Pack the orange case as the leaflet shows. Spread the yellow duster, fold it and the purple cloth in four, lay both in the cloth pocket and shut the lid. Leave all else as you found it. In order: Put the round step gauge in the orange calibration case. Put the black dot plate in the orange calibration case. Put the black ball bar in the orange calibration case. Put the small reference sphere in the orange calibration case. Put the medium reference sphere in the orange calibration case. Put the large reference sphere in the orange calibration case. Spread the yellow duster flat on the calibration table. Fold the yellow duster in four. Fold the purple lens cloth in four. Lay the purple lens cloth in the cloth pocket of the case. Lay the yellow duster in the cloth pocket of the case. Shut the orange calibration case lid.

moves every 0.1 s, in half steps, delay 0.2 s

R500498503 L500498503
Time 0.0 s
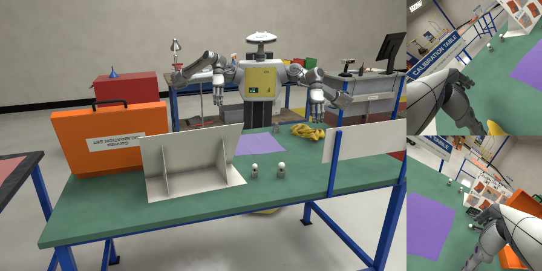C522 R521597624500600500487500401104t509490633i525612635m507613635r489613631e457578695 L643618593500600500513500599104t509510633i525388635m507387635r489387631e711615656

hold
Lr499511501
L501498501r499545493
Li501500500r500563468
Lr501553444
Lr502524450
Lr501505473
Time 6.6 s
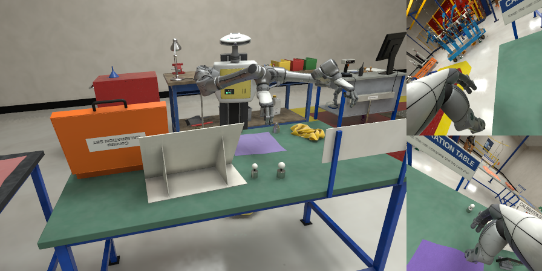C522 R572612569500600500498500400049t513518634i526584635m506583635r489543571e492577634 L695612629500600500422500563071t512492634i526406636m506405635r489457572e697593726

B514424522
B514423522
B513423522
L496496501 B513424522
B513426522
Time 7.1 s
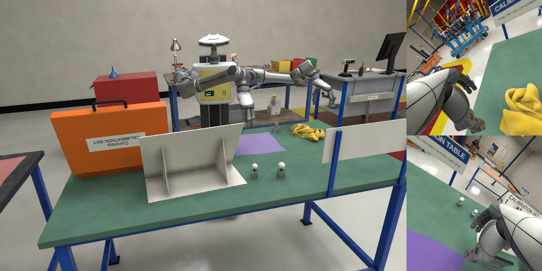C522 R549612565500600500505500400049t513518634i526584635m506583635r489543571e469577626 L668612634500600500418500557071t512492634i526406636m506405635r489457572e667593730

B513428521
B512430520
B512433519
B511437518
B510441517
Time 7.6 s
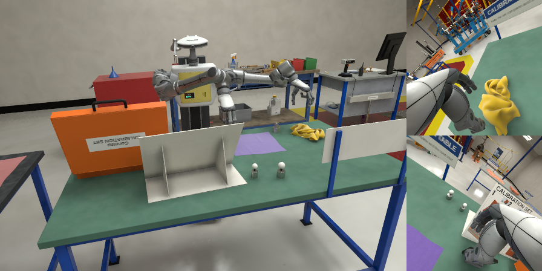C522 R526612560500600500512500401049t513518634i526584635m506583635r489543571e441577614 L639612637500600500414500551071t512492634i526406636m506405635r489457572e631593733

B509446516
B508451514
B507457512
B506463511
B505470509
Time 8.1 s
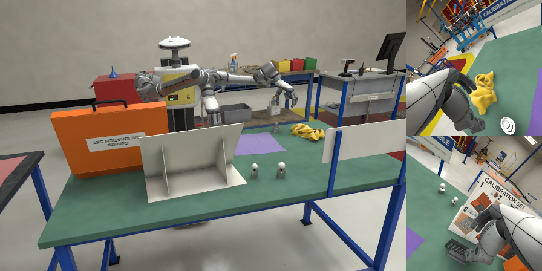C522 R506612554500600500518500402049t513518634i526584635m506583635r489543571e417577602 L614612638500600500411500545071t512492634i526406636m506405635r489457572e598593733

B504476507
B503483505
B502490503
hold
hold
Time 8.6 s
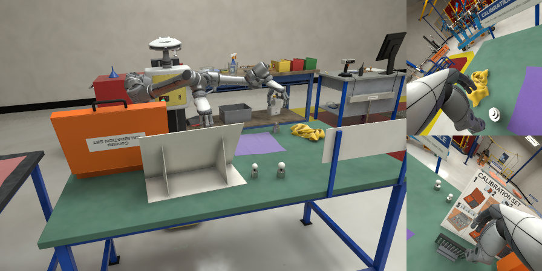C522 R499612551500600500521500402049t513518634i526584635m506583635r489543571e409577597 L604612638500600500410500543071t512492634i526406636m506405635r489457572e587593733

hold
hold
hold
R499516501 L499518501
R506534500 L503544503
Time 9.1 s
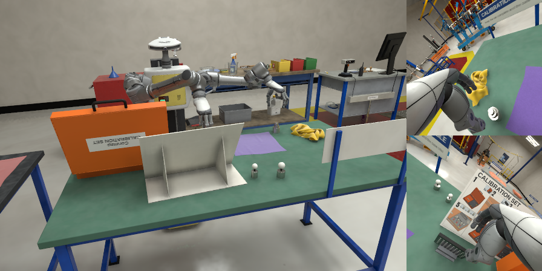C522 R499612551500600500521500402049t513518634i526584635m506583635r489543571e409577597 L604612638500600500410500543071t512492634i526406636m506405635r489457572e587593733

R511554500500498500500 L507572504
R513560499 L510582504500498500500
R507556499 L507574504
R503542500e508508503 L503552503
R501520501 L500526503
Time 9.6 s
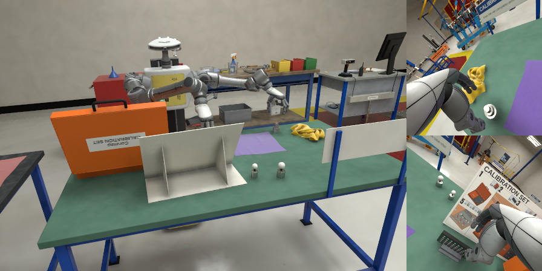C522 R501623550500600500522500402049t513518634i526584635m506583635r489543571e411583598 L606627638500600500409500542071t512492634i526406636m506405635r489457572e585602736

R499504501
hold
R497498503
R497500503t500502500i500499500m500498500 L496500501t500499500i500501500m500502500
R499514501t501505500i500495500m500495500 L499514501t501496500i500504500m500505500e497506500
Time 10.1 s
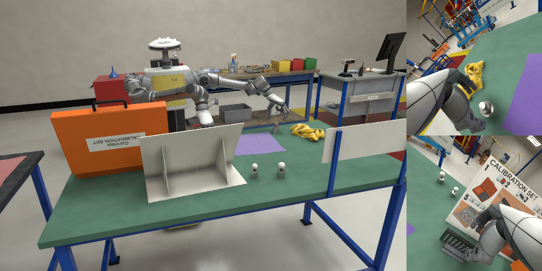C522 R502627550500600500522500402049t513518634i526584635m506583635r489543571e411583598 L607632639500600500409500542071t512492634i526406636m506405635r489457572e585604736

R500528503t501508500i500492500m500492500 L499530501e496510501
R500538503t502510500i500490500m500490500 L499540501t501496500i500505500m500505500
R497540503499500499500t502510500i500489500m500490500 L499542501t501496500i500505500m500505500
R497536503i500496500m500495500 L499536501t501496500i500505500m500505500
R497528503t500502500i500496500m500496500 L497532503t501496500i500505500m500505500
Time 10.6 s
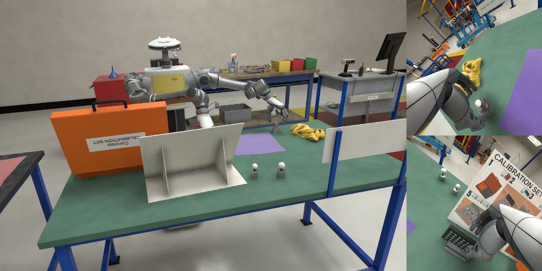C522 R502635550500600500522500402027t515529634i526573635m506572635r489543571e411587599 L607640638500600500409500542059t512488634i526411636m506412635r489457572e584607737

R497516503i500500501m501500500 L497518503497500500500t501496500i500505500m500505500
Rt500503499i500497500m500497499r500500499 Lt501496500i500505500m500505500
Rt500499500i500499500m500499500r500501500 Lt501496500i500505500m500505500
Rt500501500i500497499m500499500r500501500 Lt501496500i500505500m500505500
Rt500507499i499495499m500497499r500500499 Lt501496500i500506500m500505500
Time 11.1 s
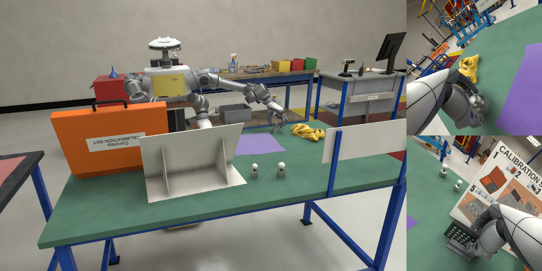C522 R502639550500600500522500402019t516533633i526569635m507568635r489543571e411589599 L607644639500600499409500542045t513481634i526419636m506420635r489457572e582610738

R499498501t500500501i500499500m500501500r500499500 Lt501496500i500506500m500505500
Rt499500500m500499500 Lt501496500i500506500m501505500
Ri500503501m500502501r500500501 Lt501496500i500506500m501505500
Rt500499500 Lt501496500i500506500m500500499
Ri500501500 Lt501496500i500506500m500498500
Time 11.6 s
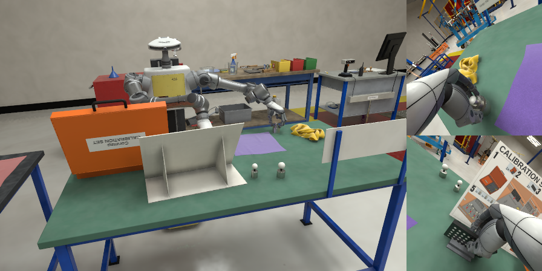C522 R502639550500600500522500402018t516533634i525567635m507567635r489543571e411589599 L607644638500600499409500542031t514475634i526428636m507427636r489457572e582610738

Lt500499500i500501500m500501500
Lt500492498i499505498m500506499r500500499
Lt501484496i498508497m499510497r500500497
Lt502479494i498511496m499511496
Lt501483496i499509498m500509497r500500497
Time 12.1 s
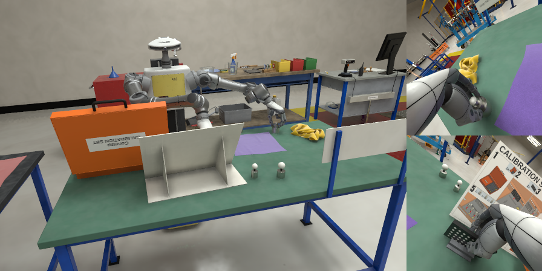C522 R502639550500600500522500402019t516533634i525568635m507568635r489543571e411589599 L607644638500600499409500542027t515473634i526431635m507428635r489457570e582610738

Lt501487497i499507498m500507498r500500497
Rt501507500i500496500m500495500 Lt500487497r500500497
Lt500487497r500500497
Rt501507500i500496500 Lt500487497r500499497
Ri500496500m500495500 Lt500487497r500499497
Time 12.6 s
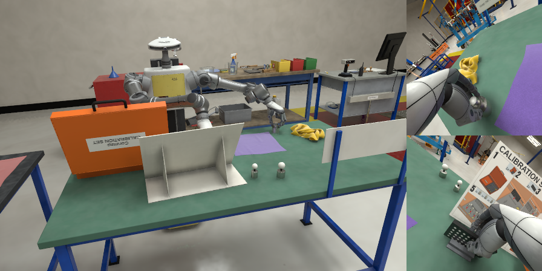C522 R502639550500600500522500402011t516537634i525565636m507565636r489543571e411589599 L607644638500600499409500542027t515473634i525431636m507429635r489456566e582610738

Rt500503500i499496500 Lt500487497r500499497
Rt501505500i499496500m500495500 Lt500487497r500499497
Rt501508499i499496500m499494499 Lt500487497
Rt502511498i499495499m499493498 Lt500487497r500499499
Rt502512496i499493498m499493496 Lt500487497r500499499
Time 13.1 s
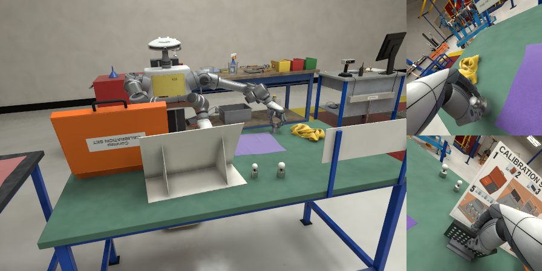C522 R502639550500600500522500402007t516539635i525562636m507561637r489543571e411589599 L607644638500600499409500542027t515473634i525431636m507429635r489455561e582610738

Rt502510497i500494498m500494497 Lt500487497
Rt502508497i500495498m500495497 Lt500487497
Lt500487497
Lt500487497
R497494503 L499494501t500487497
R497478503 L499478501t499487497
R499456501 L499456501t500486497i499509498m500507498
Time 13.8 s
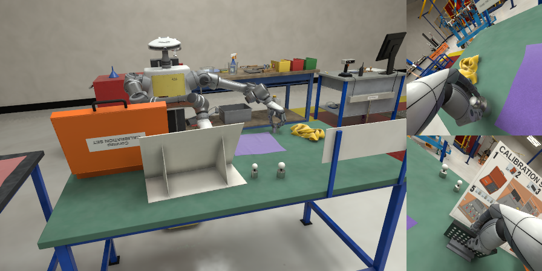C522 R502639550500600500522500402006t516538635i526560636m506561636r489543571e411589599 L607644638500600499409500542027t515473634i525431636m507429635r489454560e583610738

R497434503 L497434503t500485496i499511497
R494420503e508468500 L497422503t500485496
R490406504e504458499 L493408501t500483496i498512497m500506498
R480402503e494450494 L483400494500504500500t500481495i498513496m500507497
R446424506e458466486 L453420482500512500500t500479494e514456469
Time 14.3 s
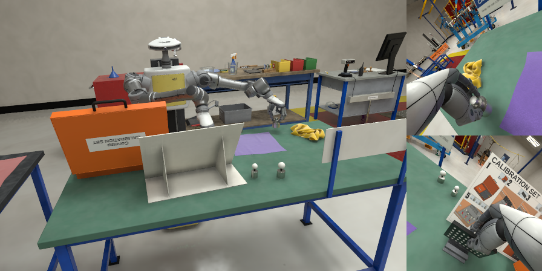C522 R502626550501600500522500402006t516538635i526560636m506561636r489543571e410581598 L607631638500600499409500542024t515472634i526431636m507432635r489454560e585603736

R412454512e421490478 L424446466501520499500t500479494e513458465
R388482513e397506476 L402472456501526499500t500479494
R384494512e395512483 L397484454500528500500t500480494i497513495
R385498513e397514490 L397490454500528503500t500480494
R387498514e394512496 L399492454500528503500t500480494
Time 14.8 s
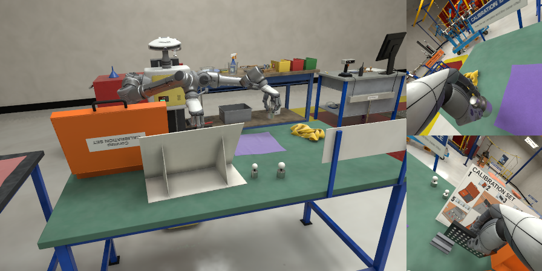C522 R487612552501600499522499402006t516538635i526560636m506561636r489543571e395577594 L594617632501600500415501553023t515472634i527431636m507433634r489454560e587595730

R384498514e398510503 L399490454499528501500t500480495
R384500514 L397492454499528501500t500480495e497520421
R388498513 L395490452499528501500t500480494e493526411
R395500512 L395492452499530501500t500480494
R415496509 L398488452499530501500t500480494
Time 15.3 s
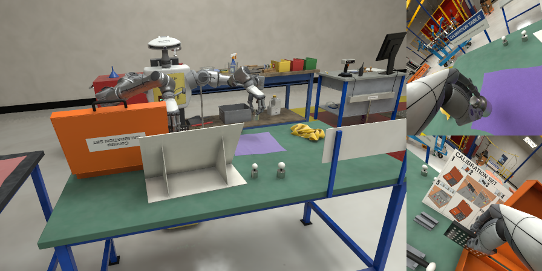C522 R456612555501600499522499403006t516538635i526560636m506561636r489543571e362581594 L566615619501600500432500573023t515472634i526431636m507433634r489454560e588595710

R439498510 L397490454499528501500t500480494e486496412
R467498507 L397490454499528501500t500480494e483492412
L398490455499528501500t500480494
L398490455500528503500t500480494
R499498501 L398490452500528503500t500480494i497514496m500506498
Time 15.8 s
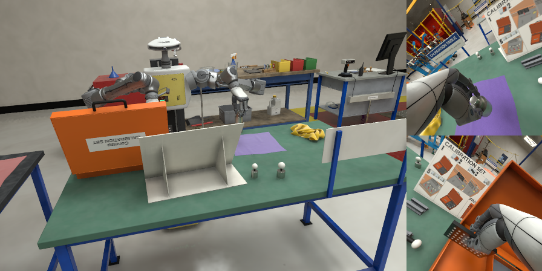C522 R440612557501600499522499402006t516538635i526560636m506561636r489543571e350581597 L540613606501600500452501588023t515472634i526431636m507433634r489454560e584596687

L399490454499528501500t500480494e462498414
L407492458500526500500t500480494e469478427
L426492469499520501500t500480494
L448494479499514501500t500480494
L472494489499508501500t500480494
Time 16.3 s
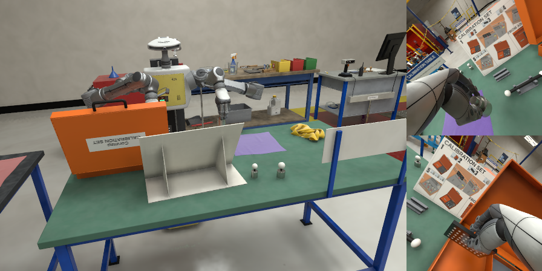C522 R440612557500600500522500402006t516538635i526560636m506561636r489543571e350581597 L516612594501600500474500597023t515471634i526431636m507433635r489454560e575595667

Lt500480494
Lt500480494
L500498503499500501500t500480494
Lt500480494
Lt500480494 B500499500
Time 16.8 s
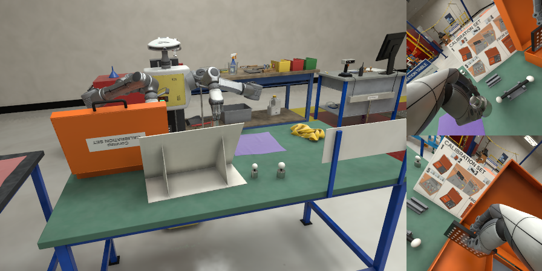C522 R440612557501600500522500402006t516538635i526560636m506561636r489543571e350581597 L511611592500600500479500598023t515471634i526431636m507433635r489454560e573595664

Lt500480494 B500493500
Lt500480494 B500482500
Lt500480494 B501468501
Lt500480494 B501456501
Lt500480494 B501446500
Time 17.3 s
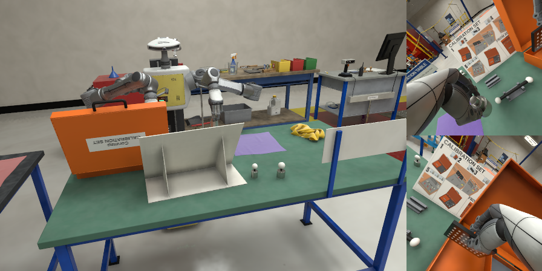C522 R437612556500600500522500402006t516538635i526560636m506561636r489543571e343581595 L507612591499600500479500598023t515471634i526431636m507433635r489454560e567595662

Lt499480494 B501438500
Lt499480494 B501434500
Lt499480494 B501433501
Lt499480494 B501436500
Lt499480494 B502440500
